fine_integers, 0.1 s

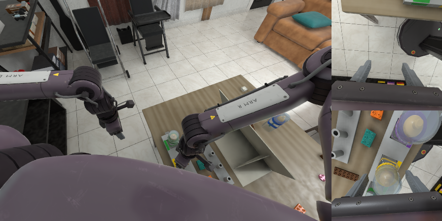R 261 -33 120, 0 0 -100, -92 38 0, 86. L 294 280 193, 0 0 -100, -79 -61 0, 72. Base. Head 14 57. Camera 122 19 719, 52 13 -84, 25 -97 0
26150,-3283,11966,17457,-26115,-32,8628,29439,27967,19338,28213,-13799,-29,7166,0,0,0,2494,10011

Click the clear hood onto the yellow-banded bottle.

26087,-3323,9143,17460,-26114,-33,8628,29452,27992,19323,28211,-13797,-30,7166,17,15,3,2494,10011
